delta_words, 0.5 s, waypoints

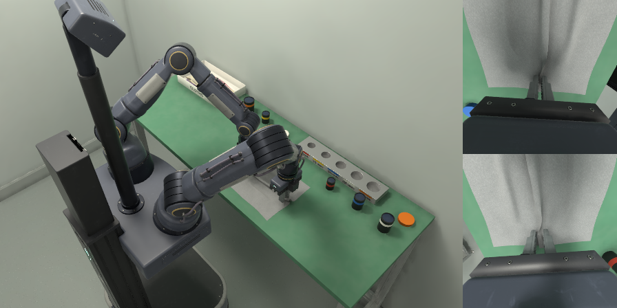R 164 1139 889, 0 100 0, 75 0 66, 13. L 38 1138 1033, -1 100 0, -75 0 -66, 6. Base. Camera 2002, -2 72 70, 100 2 0

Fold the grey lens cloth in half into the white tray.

R down 2 tipaway 0 close 5 L right 1 down 2 away 1 tipaway 0 close 4 B500500500
